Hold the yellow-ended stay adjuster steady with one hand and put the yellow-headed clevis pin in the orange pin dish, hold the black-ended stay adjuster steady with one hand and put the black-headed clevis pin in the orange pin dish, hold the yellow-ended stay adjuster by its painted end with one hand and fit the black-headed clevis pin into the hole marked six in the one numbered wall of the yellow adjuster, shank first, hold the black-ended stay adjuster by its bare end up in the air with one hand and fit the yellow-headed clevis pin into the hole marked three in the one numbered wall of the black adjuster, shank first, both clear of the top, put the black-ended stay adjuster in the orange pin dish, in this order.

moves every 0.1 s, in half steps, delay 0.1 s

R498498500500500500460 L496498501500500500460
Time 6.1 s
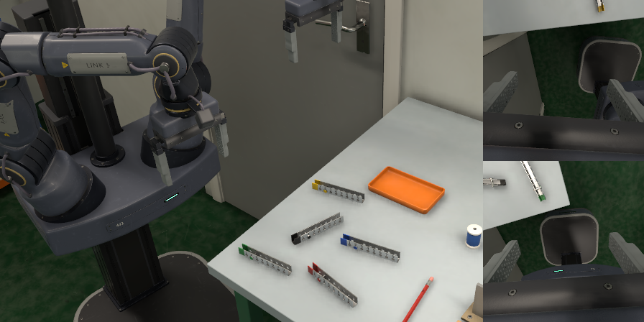C538 R456678476500600500419500442110e379619490 L517670558500600500419500442110e453614604

R501506506499498496460 L497506497500504500460
R510516516496496493460 L500516490500510500460
R523534532491492488500 L500534480500520502500
R539552547486488481460 L501552469500530502460
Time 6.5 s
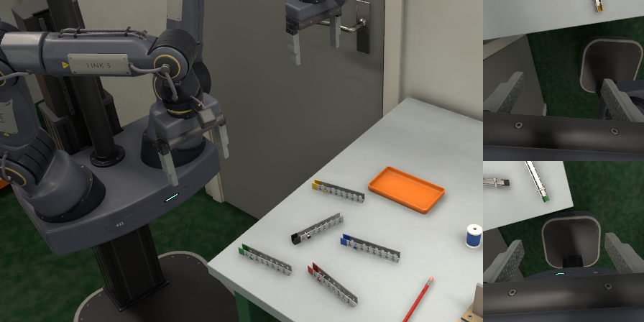C538 R459682479505600497421502439086e379619491 L518674556499600500415500448081e455614602

R551564556482486475460 L504566460500538502460
R557566563482486473469 L504572454500540502460
R562566566482486475500 L505572450500542502461
R564562568483488477500 L507570447500542502500
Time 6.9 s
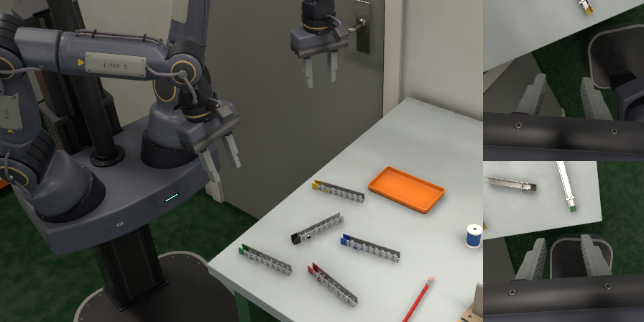C538 R471696491522596486428507431040e382618496 L519689546498600501403498474028e463615596

R566558569483488477500 L509568447500542502500
R566558569483488477500 L509568447499542504500
R566558569481488480500 L507570445499542504500
R566558569479488480500 L504570444498544502500
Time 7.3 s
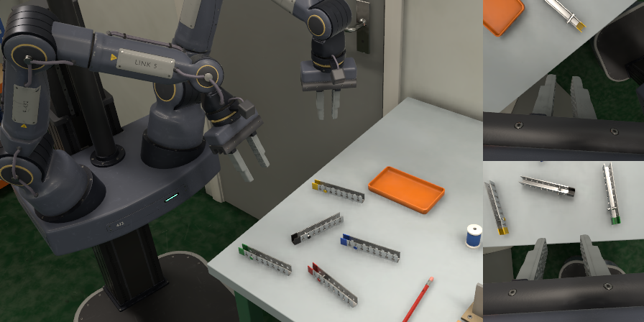C538 R485709506538590477435508424040e394621506 L521704535495600503400495505018e473618587

R566558569479488478500 L496572446498544502500
R567560571476488475500 L487576448498544502500
R564556568476488475500 L475578450498540502500
R559552565474488477500e551552622 L469574453498538502500
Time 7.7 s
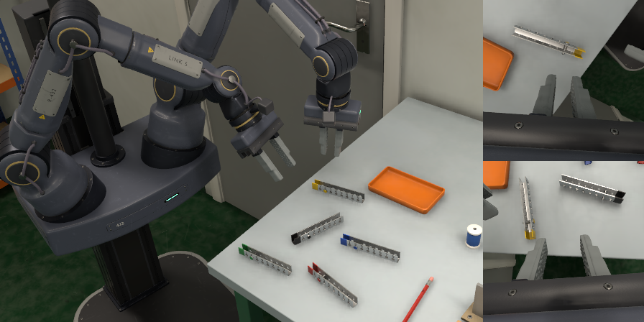C538 R499721520553578467443504418040e407627527 L520720524494600504407493535018e483623577

R550544552477490480500e539552606 L471562461498534502500
R535532537484492485500 L478544472498524502500
R519516520492496490500 L486524485498512502500
L493508495498504500500
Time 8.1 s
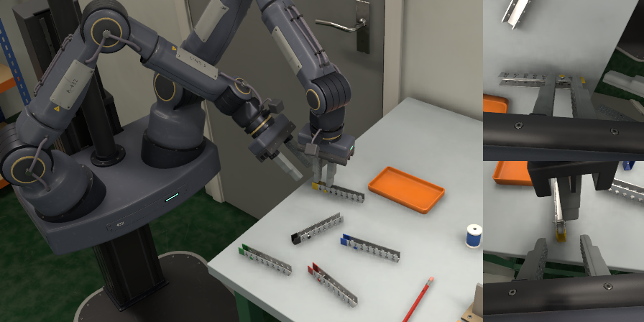C538 R507729528563568462448500415040e413636544 L515730518492600505415491552018e488627571

R500498502498500498500
hold
hold
L498498500
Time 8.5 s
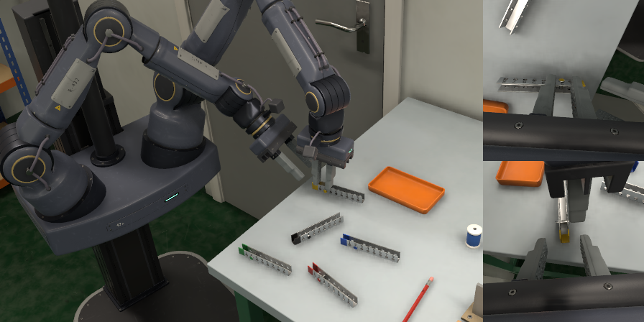C538 R507729528563567461448500415040e413636545 L515730518492600504415492552018e488627571

hold
hold
R496496501 L496496499
hold
L496496501
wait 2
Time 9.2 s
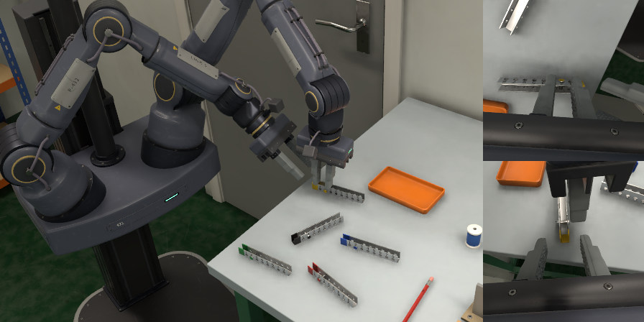C538 R507729529563567461448500415040e413636545 L515730518493600504415492552018e487627571

R500506498500500500486 L498506500
R503514495 L498512500502500500500
R508524490 L498522500
R512530489500500498500 L498526500
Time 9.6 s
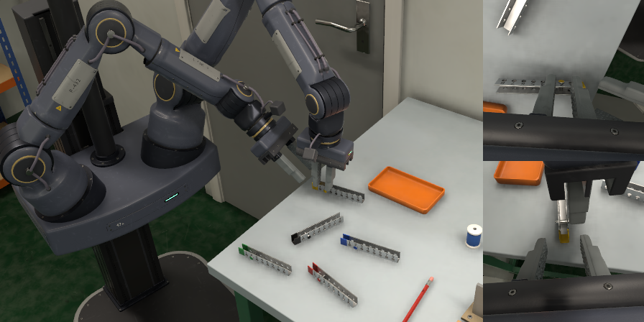C538 R508732528563567461448500415029e415638546 L515733518493600505415491552018e488628570

R512528489 L498526502
R511518494 L499518504
R507510494 L498512502
R502504498
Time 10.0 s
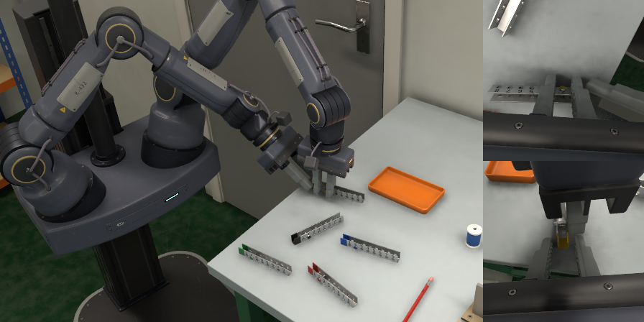C538 R511736526564567461448500415026e418642547 L515737518492600505415491552018e490629568

hold
R498498500 L496498501
R498498500500500500474
L498500502
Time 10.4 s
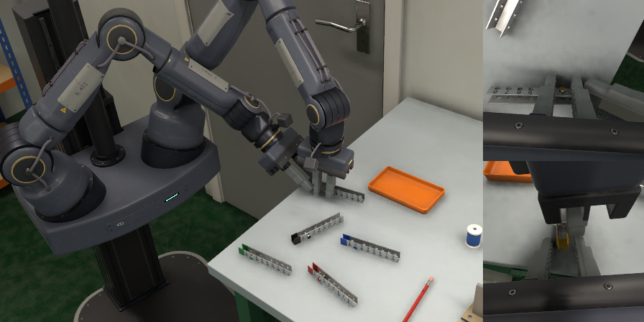C538 R511737526564567461448500415026e418642547 L515738518493600505415491552018e490629568

hold
hold
hold
hold
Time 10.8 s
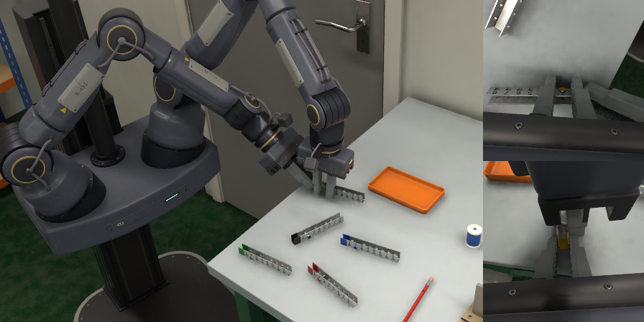C538 R511737526564567461448500415013e418642546 L515738518493600505415491552018e490629568

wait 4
L498498500500502500482
hold
hold
hold
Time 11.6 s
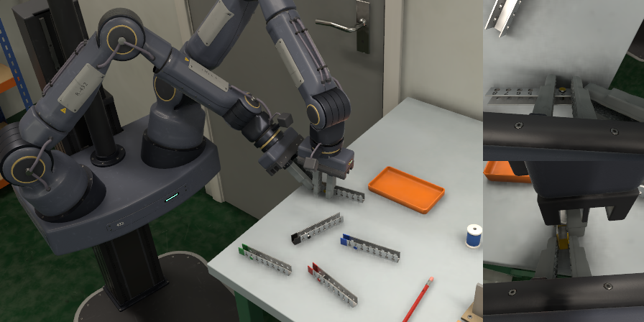C538 R511737526564567461448500415013e418642546 L515738518492600505415491552018e490629568

hold
hold
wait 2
L495498497
L492498490
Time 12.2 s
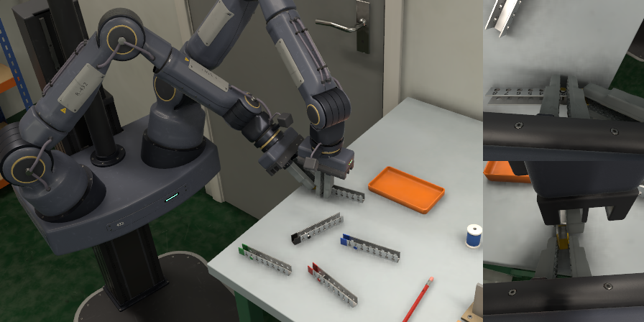C538 R511737526564567461448500415013e418642546 L515738518492600505415491552008e490629568

L486498483
L483498477
L482498475
L483496479
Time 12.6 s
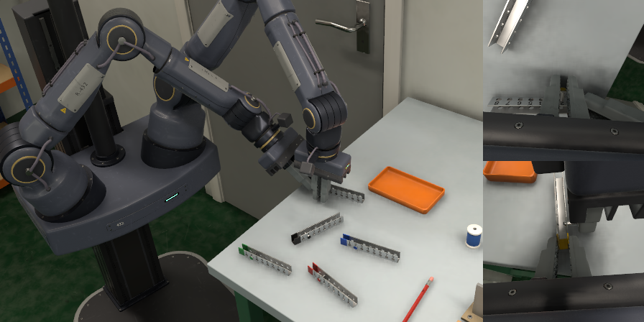C538 R511737526563567461448500415013e418642546 L513738514492600505415491553008e490630566

L488486484
L496474491
L510456498500498498500
L525446503498496498500
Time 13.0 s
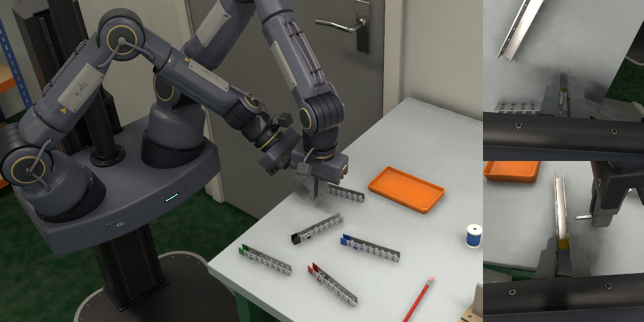C538 R511737526563567461448500415013e418642546 L512733512493600505415491552008e489628566

L557452508494494499500
L585470516492492500500
L605488522491490498500
L607500522489490496500
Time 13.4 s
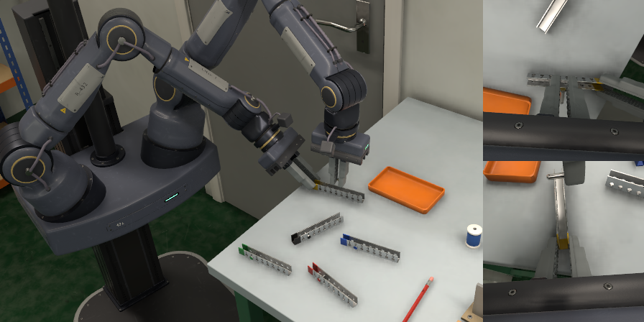C538 R511737526563567461448500415013e418642546 L528726514493600499412494548008e491630570

L609510523489490496500
L603518523489490496500
L580520517491492498500
L552514511495494497500
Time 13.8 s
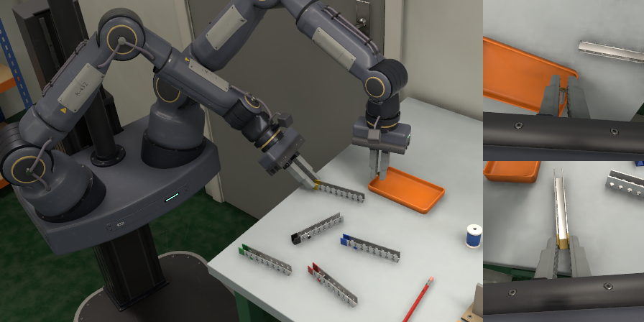C538 R511737526563567461448500415013e418642546 L549730519495600492409499542009e499637570

L524506505
hold
hold
hold
hold
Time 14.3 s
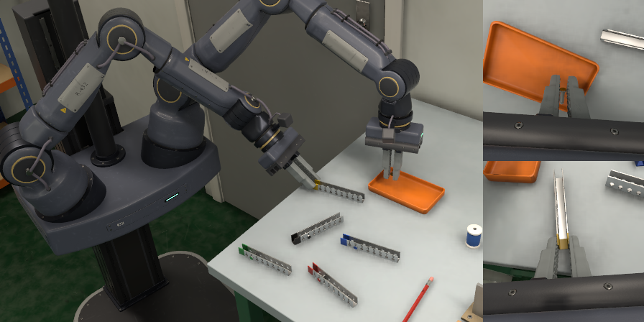C538 R511737526563567461448500415013e418642547 L553731520496600491409500541009e500639570

L498506498498500500500
L498514498496500501500
L498522498496500501500
L498524498496500501500
L498520500
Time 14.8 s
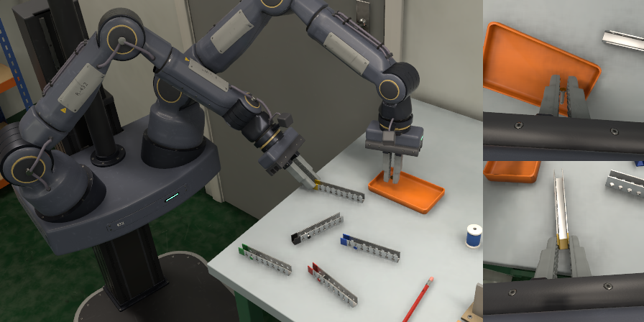C538 R511737526563567461448500415013e418642546 L553734519495599489409500541009e502640570

L498512500
hold
L496500501500500500510
hold
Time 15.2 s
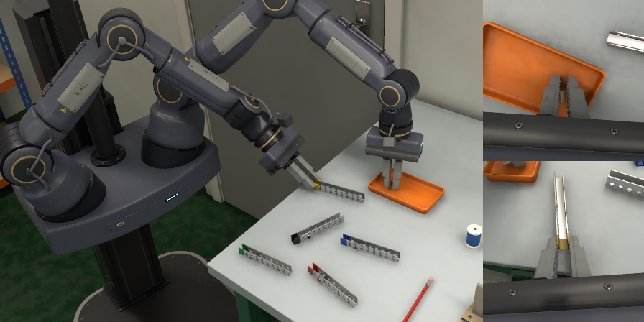C538 R511737526563567461448500415013e418642547 L553737519495599488409500541009e502641570

L498498500
hold
hold
hold
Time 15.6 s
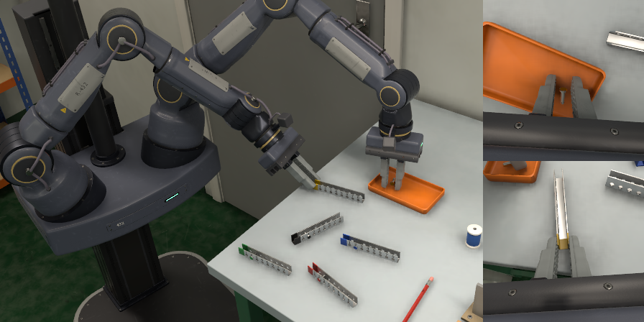C538 R511737526563567461448500415013e418642546 L553737519495599488409500541019e503641570

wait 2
L498492500
L498484500
L496474501
R496498501500500500517 L495468503500498500500
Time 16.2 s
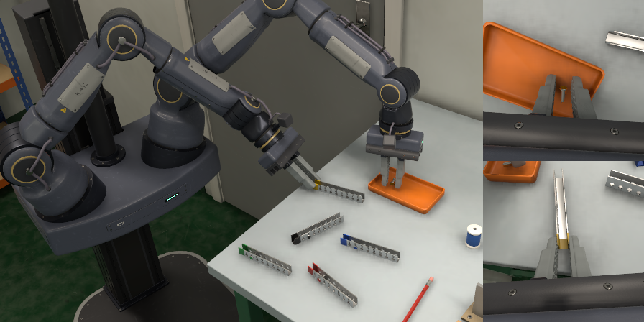C538 R511737526563567461448500415013e418642547 L553735519495599488409500541019e502640571

L488468513500494502500
L481476525502488502500
L470482541502482502500
R496496501 L464486549503476503500
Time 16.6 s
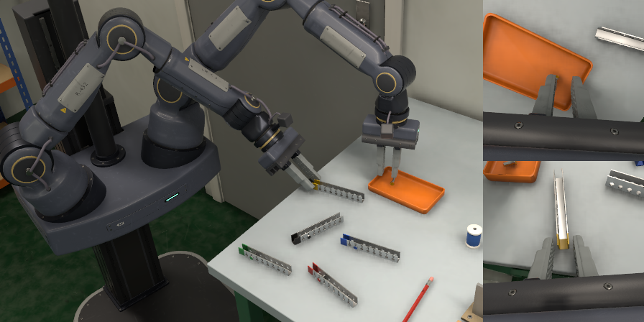C538 R511737526563567461448500415030e418642546 L549730524495599489406499534019e498635574

R491484504 L460486552505474503500
R483472506500498500510 L458488544505474503500
R478464501500494502500 L459490519505476503500
R478462493501486504500 L459492491503478503500
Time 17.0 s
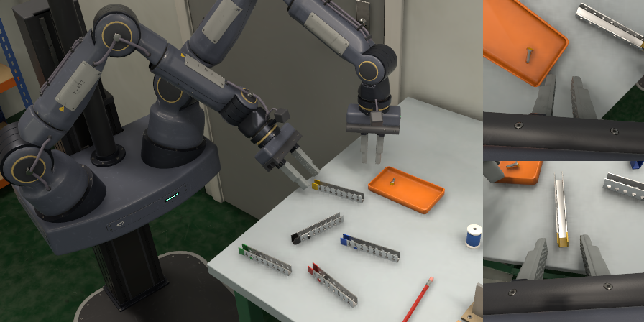C538 R509732526564567462450499414040e415638545 L541727532494599490401496515019e491629579

R484470475504478507500 L460494459503480503500
R488478462505470511500 L460496439503480503500
R488486454505466511500 L460498429505480503500
R483490452504464507500 L460498429504482501500
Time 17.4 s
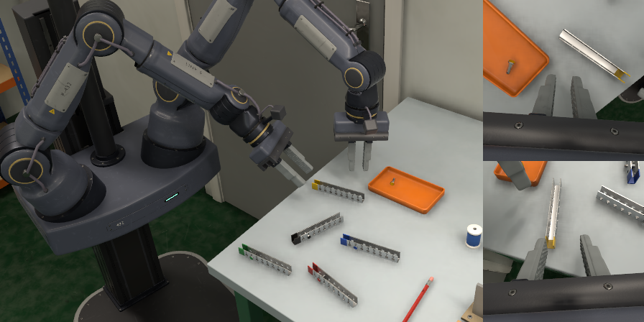C538 R506727519565572477467499406040e411631529 L534727521493599492400493501019e490628574

R479494451503462505500 L460496427502482502500
R475496452503462503500 L460496429502482502500
R472498449503462503500 L460496429502480502500
R469500450502462502500 L458498429502480502500
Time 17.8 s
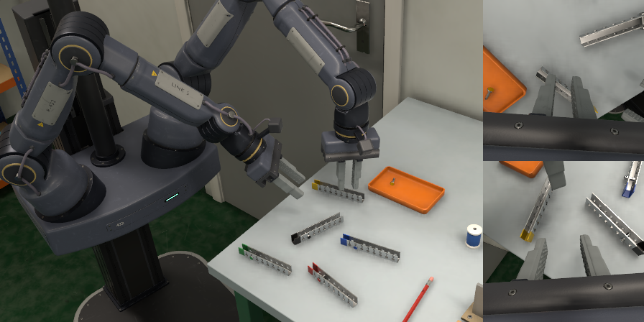C538 R502727509566575496494500400040e406629503 L526727506493600493401493487019e489629565

R469500450502462498500 L458498431502480502500
R471500451501460496500 L457500436502480502500
R475502444503460495500 L455504444502478502500
R478504437505462493500 L452508451502476502500
